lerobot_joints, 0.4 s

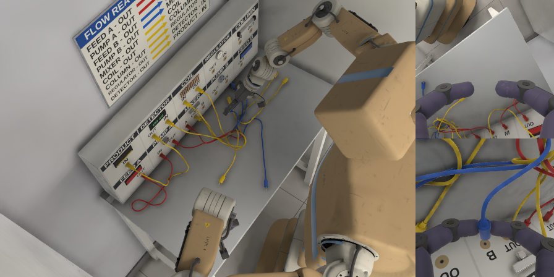R joints 68 53 -108 84 -16 -3 41, 482 -313 58, 47 37 -81, 14 87 47, 7, tips 0 -13 129, 0 11 130. L joints 104 32 -102 125 -74 1 43, 334 179 232, 9 -11 -99, 77 64 0, 22, tips 0 20 130, 0 -19 131. Torso joints 659. Base. Camera 134 492 1390, 25 -44 -86, -93 -35 -9
{"right_j1.pos": 67.6, "right_j2.pos": 53.4, "right_j3.pos": -108.3, "right_j4.pos": 84.1, "right_j5.pos": -16.3, "right_j6.pos": -3.0, "right_j7.pos": 40.8, "right_grip.pos": 6, "right_thumb_x.pos": 0.0, "right_thumb_y.pos": -12.5, "right_thumb_z.pos": 129.4, "right_index_x.pos": 0.0, "right_index_y.pos": 11.4, "right_index_z.pos": 129.9, "left_j1.pos": 103.6, "left_j2.pos": 31.6, "left_j3.pos": -102.1, "left_j4.pos": 125.0, "left_j5.pos": -73.5, "left_j6.pos": 0.7, "left_j7.pos": 43.1, "left_grip.pos": 17, "left_thumb_x.pos": 0.0, "left_thumb_y.pos": 19.5, "left_thumb_z.pos": 129.7, "left_index_x.pos": 0.0, "left_index_y.pos": -19.0, "left_index_z.pos": 130.8, "t1.pos": 659.5, "forward.pos": 0.0, "left.pos": 0.0, "turn_left.pos": 0.0}

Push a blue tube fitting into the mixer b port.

{"right_j1.pos": 63.9, "right_j2.pos": 41.2, "right_j3.pos": -107.1, "right_j4.pos": 66.5, "right_j5.pos": -13.1, "right_j6.pos": -1.0, "right_j7.pos": 47.8, "right_grip.pos": 0, "right_thumb_x.pos": 0.0, "right_thumb_y.pos": 5.7, "right_thumb_z.pos": 116.6, "right_index_x.pos": 0.0, "right_index_y.pos": -17.6, "right_index_z.pos": 104.8, "left_j1.pos": 103.5, "left_j2.pos": 31.6, "left_j3.pos": -102.2, "left_j4.pos": 125.1, "left_j5.pos": -73.5, "left_j6.pos": 0.5, "left_j7.pos": 43.2, "left_grip.pos": 17, "left_thumb_x.pos": 0.0, "left_thumb_y.pos": 20.2, "left_thumb_z.pos": 129.9, "left_index_x.pos": 0.0, "left_index_y.pos": -18.8, "left_index_z.pos": 130.7, "t1.pos": 660.5, "forward.pos": 0.0, "left.pos": 0.0, "turn_left.pos": 0.0}
